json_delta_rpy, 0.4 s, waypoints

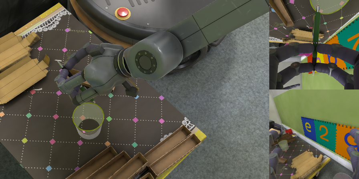R 567 -2 515, 31 94 -12, 94 -32 -9, 151, tips 22 -87 176, 22 87 176, -22 87 176, -22 -87 176. L 412 384 376, 57 -44 -70, 70 71 13, 3, tips 22 13 154, 22 -10 154, -22 -10 155, -22 11 155. Camera 498 853 1205, -23 -41 -88, -93 37 7

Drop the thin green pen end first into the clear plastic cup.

{"right": {"position": {"x": 0.0, "y": 0.0, "z": -0.1}}, "left": {"position": {"x": 33.8, "y": 29.6, "z": 4.4}, "rotation": {"roll": -13.7, "pitch": -3.9, "yaw": 7.2}, "grip": 0.00, "thumb": {"thumb_x": 0.0, "thumb_y": -6.3, "thumb_z": -4.0}, "index": {"index_x": 0.0, "index_y": 11.4, "index_z": -6.7}, "middle": {"middle_x": 0.0, "middle_y": 12.4, "middle_z": -7.1}, "ring": {"ring_x": 0.0, "ring_y": -12.7, "ring_z": -7.2}}}
